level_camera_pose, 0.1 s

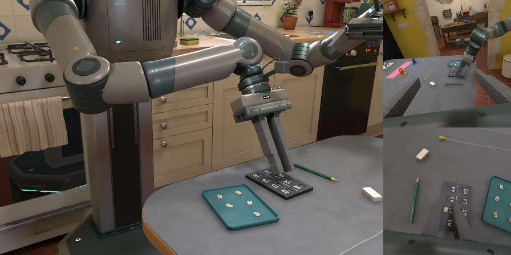R 195 352 773, 30 84 -45, -83 0 -56, 22. L 419 133 1005, -56 29 -77, -79 7 60, 128. Camera 381, 0 32 95, 100 0 0
R549588443530584455417500444022 L605533501444529423421507560128

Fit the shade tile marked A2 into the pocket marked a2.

R548580444530584455417500444051
